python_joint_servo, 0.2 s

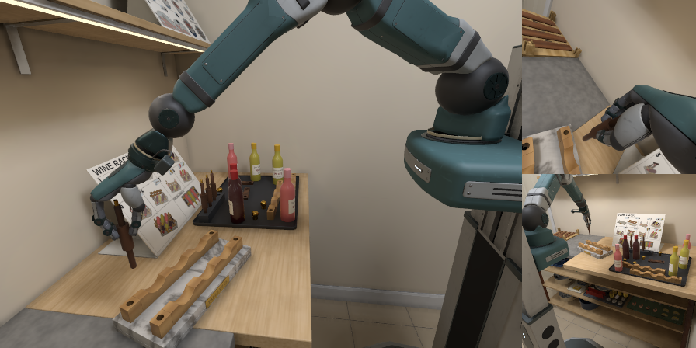R joints -26 52 78 11 -1, 687 319 207, 3 0 -100, 89 45 2, 15, tips 15 32 124, 21 62 125, 4 62 124. Torso joints 772. Base. Camera 306 652 462, 28 -90 -34, -96 -28 -4
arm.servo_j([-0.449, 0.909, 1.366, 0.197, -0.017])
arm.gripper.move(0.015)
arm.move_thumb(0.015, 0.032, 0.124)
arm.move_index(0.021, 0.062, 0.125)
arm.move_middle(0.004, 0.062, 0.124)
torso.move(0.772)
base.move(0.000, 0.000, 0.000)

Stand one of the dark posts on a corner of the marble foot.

arm.servo_j([-0.490, 0.989, 1.314, 0.160, -0.010])
arm.gripper.move(0.000)
arm.move_thumb(0.015, 0.042, 0.121)
arm.move_index(0.021, 0.054, 0.123)
arm.move_middle(0.004, 0.059, 0.123)
